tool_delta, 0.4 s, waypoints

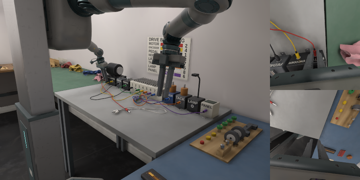R 118 249 791, -15 98 -16, 76 0 -65, 22. L -265 414 1756, 18 97 16, -66 0 75, 13. Base. Camera 460, 0 28 96, 100 0 0

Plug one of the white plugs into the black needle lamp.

R546419522499500499500 L504500493500497500515 B500500500
